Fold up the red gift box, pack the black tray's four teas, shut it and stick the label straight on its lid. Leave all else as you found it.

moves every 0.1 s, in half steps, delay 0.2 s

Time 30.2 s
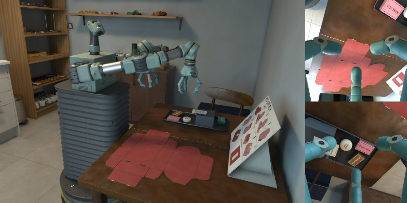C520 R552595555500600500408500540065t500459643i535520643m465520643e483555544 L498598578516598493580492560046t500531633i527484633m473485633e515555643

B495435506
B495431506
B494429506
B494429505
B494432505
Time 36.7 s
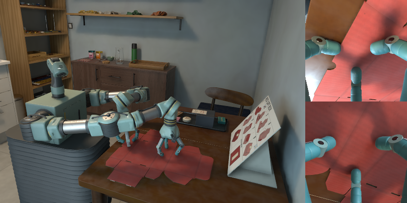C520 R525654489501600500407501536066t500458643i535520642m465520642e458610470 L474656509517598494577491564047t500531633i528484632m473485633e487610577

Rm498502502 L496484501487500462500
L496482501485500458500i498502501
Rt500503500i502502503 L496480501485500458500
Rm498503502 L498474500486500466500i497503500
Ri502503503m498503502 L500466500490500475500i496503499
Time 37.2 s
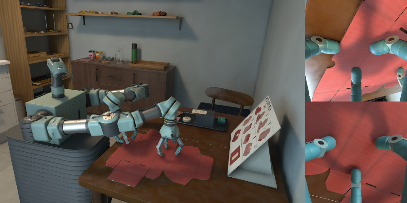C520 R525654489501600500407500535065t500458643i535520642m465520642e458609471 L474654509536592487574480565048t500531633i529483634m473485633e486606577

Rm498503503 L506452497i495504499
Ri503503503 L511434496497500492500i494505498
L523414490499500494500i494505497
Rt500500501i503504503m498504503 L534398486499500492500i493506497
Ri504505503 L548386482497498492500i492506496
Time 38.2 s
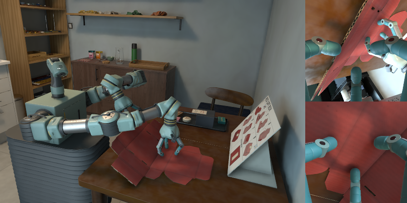C520 R525653489500600500407500536063t500460643i534518643m465518643e458609471 L483623505552583481569472567045t500531633i526485629m473485633e480586579

Rm498508502 L452576518500502498500i499501504
Ri506509503 L437602523500502500500t500502502i504498508m496497504
Rm498509502 L439592525504506501500t500505507i513493517m491495510
L445570522510512500500t500508509i515492518m492495509
R498524500i506509502m497509501 L455546520516522497500i512493510m495497506
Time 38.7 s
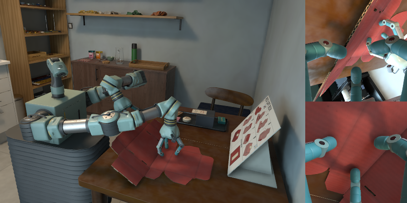C520 R525653489500600500407500536064t500459643i534518643m465519643e458609472 L479629507553583480570472566044t500532634i522488631m472484635e480586580

L464528516521532494500t500504504i505496501
Rt500499500i506508502 L478524514525540492500t500505503
L486524513527542491500t500502501
Rm497506502 L488526512527542491500t500500499i500500499
Ri507508503 L488526512527542489500t500499499
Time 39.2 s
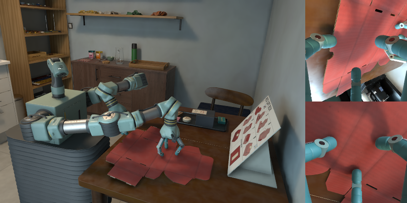C520 R525654489500600500407500536066t500459643i535520643m465522643e458609471 L473638510552583481577464552065t500540644i535480644m465480643e481589578

Rm498504502 L488524510527544489500
Ri507509503 L488524510527544489500
Rm498502502 L490524510527544489500
L488526512527542489500
Rm498501502 L488526512527542489500
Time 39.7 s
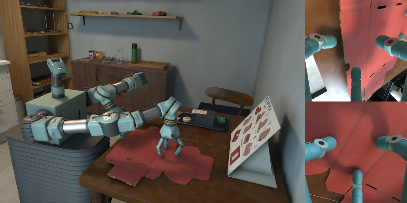C520 R525654489500600500406500535067t500459643i535520643m464524643e458609471 L470643512552583480585452520066t500541643i535480643m465480643e481588579

Ri508510503m499500502 L488526510527542489500
L488524510527544489500
Rm499499502 L490524510527542491500
Rm499498502 L491516508519530493500
hold
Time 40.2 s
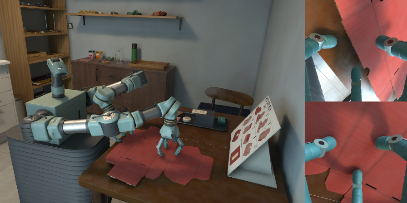C520 R525654489500600500406500535067t500459643i535520643m464524643e458609471 L468648515553583480582445486066t500541643i535480643m465480643e481587579

Ri508511503m499497502
L500500500
Ri508510503m499497502
Rm499497502
Rm499497502
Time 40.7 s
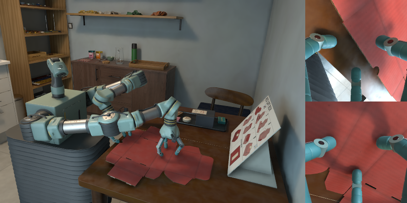C520 R525654490500600501406500535068t500458643i536521643m464522643e458609471 L467650516553583480577444471066t500541643i535480643m465480643e480586579

Ri506508503m499496502
Ri505507503 L502500498
Ri504506503
Ri503505503
Ri502504503m499496501 L502500498
Ri501503503
Ri500502502
Ri499501502m500496501
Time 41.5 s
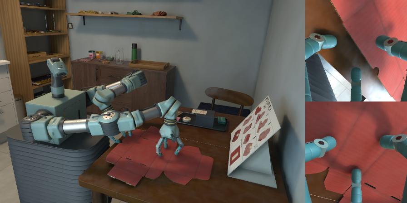C520 R524653490499600500406499535070t500459643i539525644m464521644e458609472 L467650516553583480577444471066t500541643i535480643m465480643e480586579

Ri498500502
L508502497
Ri497499502m500496500 L519506493
R499510496t500495503i502501505m495499504 L531508489
R493484493i502501506m494500505 L538506485
R480470487t500496503 L536504486
R457468477i504502504m494501503 L530502487
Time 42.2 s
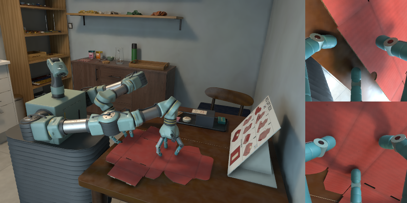C520 R524653489499600500406499535071t500456645i538524645m463520645e458609472 L470651514553583480577444471065t500541643i535480643m465480643e481588580

R435472466i503501501m499502500 L523500490m499499501
R416478460i500498498m502502498 L517500493i501498501
R399484454i499498497 L513500496
R388488450 Li501498501m499499501
R395502453
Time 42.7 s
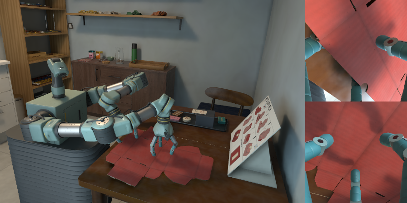C520 R517649485501600500407500536078t500454647i541525650m459522648e455608455 L476652512552583480578444471065t500541643i535480643m465480643e481589581

R417518464i500500499
R448538479 Li502499501m499499501
R474546492
R489538498
R496528501 L498498500
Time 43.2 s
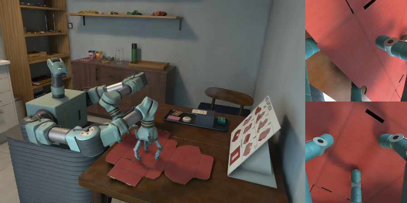C520 R498651477501600500407501536075t500454647i538522646m459522646e446609433 L477651512553583480578444471065t500541643i535480643m465480643e482589582

Ri503503502m502503501 L500486500502500502500m499498501
Ri503504502m502504501 L506470497503500506500
Rt500501500i503505502 L517456493504502510500i502499501
Ri504505502m502504501 L530448487504502513500i501501500
Rm503505501 L544450482507502519500i500502500m501502499
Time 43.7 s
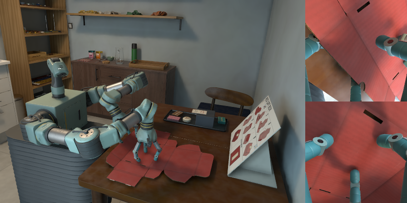C520 R498653477501600500407501536075t500454646i538521646m459521646e446611432 L477650512552584481578445471069t500541643i537477644m463477644e481589582

Ri504506502 L555456478508500521500i500504500
Ri505506502m503505501 L565468475508500523500i499506499m502505498
Rm503505501 L571482474508500523500m502506498
Ri506507502 L571498474508500525500i498507499m502507499
L567512474508500523500i498507499m502507499
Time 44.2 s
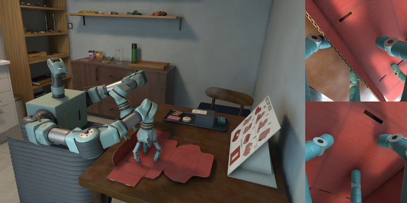C520 R498653477501600500407501536074t500454646i538521646m460523646e446611432 L485643509542590485584456468071t500541643i538475644m463475644e481587585

Rt500501501i507508503 L559522478508500521500i498508499m502508499
L548526482507500517500i498507499m502508499
Ri508509502 L532522488504500511500i498506499
Rm502501501 L515512493m501505500
Ri509510502m501501501 L490496504
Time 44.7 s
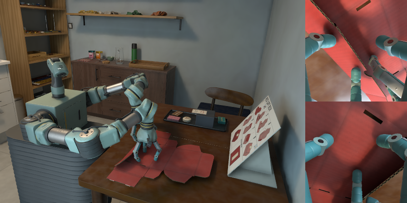C520 R498653477501600500407501536075t500454647i538521646m461525647e446611432 L496644505527596490590472466066t500541643i537479643m465479642e482590580

Ri509511502 L464484514i497504499m500506501
Rt500501500 L437480523
Rm500500501 L420482530i498499500
Ri507508501 L418488530502500502500i500497501
R498514498 L431486526503498506500i501496501m499500501
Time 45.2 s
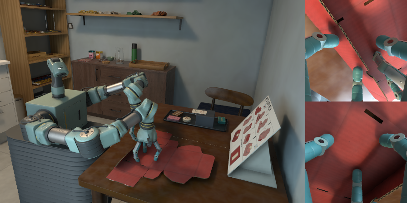C520 R498653477500600500407500536077t500454647i541524647m461525647e446610432 L491643506524596490590474466062t500541643i534484642m465484643e482589581

R500482490t500501500i505506501m499500501 L460462515506496513500m499499501
R503450479502504500500t500501499i504505501m499500500 L492440503508490521500m499496500
R505432469508514499500i502502500m499499500 L527440491507482527500m500496500
R506426462514528498500t500504499i496495499m505496499 L548458484507472529500
R505446461518538499500t500510498i486488497m514491496 L562480481507464527500
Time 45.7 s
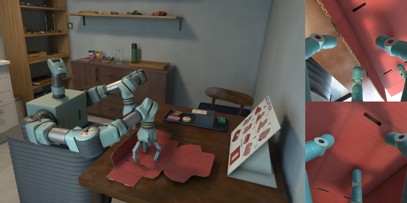C520 R498650475499600500407499537082t500455647i546530648m461524647e446609432 L483637510518598494593481468065t500541643i535480643m464482643e480585583

R508464462520542499500t500499500i499496499m499500499 L565494479504458524500
R508474462520544501500i500499500m496502500 L561504479503456518500
R506478464522544498500i502501500m491505501 L553510479502454512500
R504478463522544498500 L543514480501452506500
R504480465522544498500i499499500m498501500 L535516480500454502500
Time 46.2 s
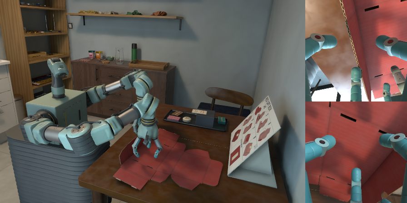C520 R500641468502599512419494558074t500456646i541524647m463522646e441603427 L494634506501600499600498492065t500541643i535480643m465480643e479584575

R506480462522546500500 L524522484500466498500
R506480464520546501500 L512528488
R506482464520546501500 L503532491
R506482464520544501500 L497532492
R510486466522544500500 L493532493
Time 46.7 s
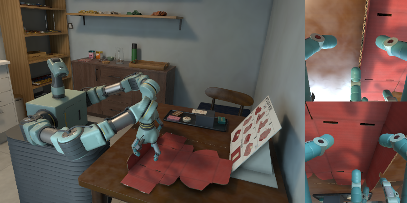C520 R501638461507597525438485577076t500455646i540523647m460523646e436604420 L499637502500600500599500515065t500541643i535480643m465479643e479587570

R512490465523544502500 L495534493
R517496469525542506500 L495534493
R521500470526540508500 L495532493
R524504474528540509500 L495530495
R526506473528540509500 L497528494
